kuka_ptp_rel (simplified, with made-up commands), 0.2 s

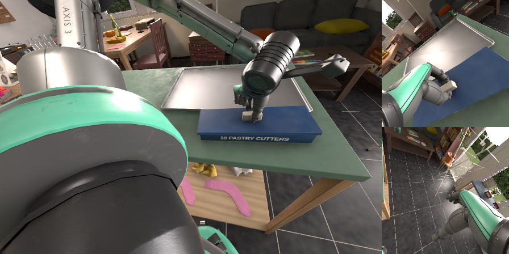R joints 132 56 -69 96 -91 108 -141, 462 -259 366, -1 0 -100, 100 0 -1, 96, tips 15 -12 123, 21 106 124, 4 106 125, -13 107 122, -28 104 102. L joints -9 133 24 139 81 -75 122, 415 257 64, 3 -2 -100, -66 -75 -1, 14, tips 15 -29 124, 23 -58 125, 6 -58 125, -10 -43 56, -22 -42 51. Torso joints 208. Base. Head 57 40. Camera 119 71 353, 30 64 -70, 83 -54 -14

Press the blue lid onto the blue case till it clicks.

R: PTP_REL {A1 -0.05, A2 0.04, A3 -0.02, A4 0.04, A5 0.00, A6 -0.05, A7 0.00}
L: PTP_REL {A1 0.25, A2 -0.07, A3 0.13, A4 -0.10, A5 0.35, A6 -0.16, A7 -0.34}
L: GRIP(0.0)
